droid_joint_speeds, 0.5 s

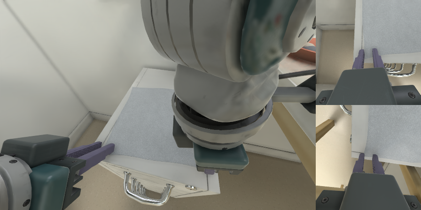R joints 52 37 -89 127 64 -104 41, 164 -152 25, -19 -23 -95, 77 -64 0, 18. L joints 58 34 -103 123 18 -63 66, 295 14 25, 44 -37 -82, -64 -77 0, 18. Torso joints 383. Head -32 48. Camera 167 -42 247, 57 -35 -74, -53 -85 0

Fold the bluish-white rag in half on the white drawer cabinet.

[0.03, -0.01, -0.12, -0.07, -0.03, 0.11, 0.00, 0.77, -0.05, -0.01, -0.02, -0.07, -0.06, 0.06, 0.01, 0.77, -0.002, 0.00, 0.00]
